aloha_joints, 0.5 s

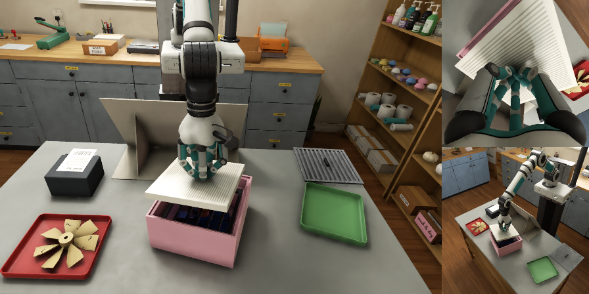R joints 0 45 80 2 50 111, 717 10 188, 9 3 -100, -38 -92 -6, 12, tips 0 -15 146, 11 -3 147, 11 12 146, -7 10 145, -6 -2 149. Torso joints 804. Base. Camera 1216 -32 599, -82 13 -56, 13 99 5
[-0.002, 0.780, 1.389, 0.042, 0.880, 1.939, 0.08, 0.000, -0.015, 0.146, 0.011, -0.003, 0.147, 0.011, 0.012, 0.146, -0.007, 0.010, 0.145, -0.006, -0.002, 0.149, 0.804, 0.000, 0.000, 0.000]

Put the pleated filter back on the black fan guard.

[-0.021, 0.829, 1.381, 0.046, 0.834, 1.955, 0.00, 0.000, -0.008, 0.142, 0.000, -0.004, 0.142, 0.002, 0.008, 0.142, 0.002, 0.000, 0.137, 0.011, 0.001, 0.138, 0.804, 0.000, 0.000, 0.000]
